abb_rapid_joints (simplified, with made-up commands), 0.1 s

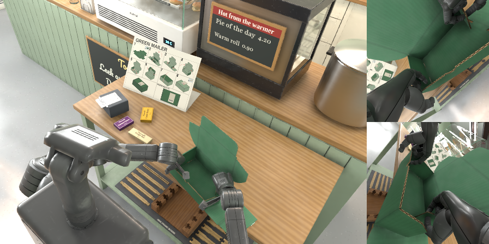R joints 36 32 -44 99 43 -50 -16, 532 -91 840, 36 4 -93, 54 81 24, 0, tips 16 34 107, 20 48 107, 7 47 62, -10 43 56, -22 42 50. L joints 51 24 -60 104 24 -105 46, 460 119 853, -17 32 -93, -98 6 19, 20, tips 15 -31 124, 15 -89 124, 6 -44 66, -9 -40 60, -21 -40 55. Torso joints 298. Base. Camera -140 -371 1896, 58 42 -70, 62 -78 5
T_ROB_R: MoveAbsJ [36.0,31.6,-43.5,99.4,43.0,-49.6,-16.2], v10, fine, tool0;
T_ROB_R: g_MoveTo 0.0;
T_ROB_R: Set_thumb [15.8,34.3,106.7];
T_ROB_R: Set_index [19.7,48.1,107.4];
T_ROB_R: Set_middle [6.8,46.6,61.6];
T_ROB_R: Set_ring [-9.9,43.2,55.9];
T_ROB_R: Set_little [-22.0,41.6,50.4];
T_ROB_L: MoveAbsJ [51.0,23.7,-60.4,104.3,23.8,-104.7,45.8], v10, fine, tool0;
T_ROB_L: g_MoveTo 20.3;
T_ROB_L: Set_thumb [15.0,-30.8,124.1];
T_ROB_L: Set_index [15.4,-88.7,123.9];
T_ROB_L: Set_middle [6.4,-43.6,66.2];
T_ROB_L: Set_ring [-9.4,-40.2,59.8];
T_ROB_L: Set_little [-21.4,-39.6,54.6];
Set_torso [297.6];
Set_base [0.0,0.0,0.0];

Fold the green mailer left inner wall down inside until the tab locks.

T_ROB_R: MoveAbsJ [35.1,31.5,-43.8,98.0,43.3,-48.4,-16.8], v150, fine, tool0;
T_ROB_R: g_MoveTo 0.2;
T_ROB_R: Set_thumb [19.5,48.0,96.4];
T_ROB_R: Set_index [24.1,31.1,92.8];
T_ROB_R: Set_middle [6.9,45.2,62.7];
T_ROB_R: Set_ring [-10.0,43.4,55.9];
T_ROB_R: Set_little [-21.7,41.6,50.5];
T_ROB_L: MoveAbsJ [50.1,23.7,-60.9,102.2,23.8,-104.0,45.8], v100, fine, tool0;
T_ROB_L: g_MoveTo 20.2;
T_ROB_L: Set_thumb [14.7,-31.3,124.1];
T_ROB_L: Set_index [12.3,-87.7,124.4];
T_ROB_L: Set_middle [6.6,-43.9,67.8];
T_ROB_L: Set_ring [-9.8,-40.6,60.6];
T_ROB_L: Set_little [-21.1,-39.6,54.7];
Set_torso [296.5];
Set_base [0.0,-0.1,0.0];
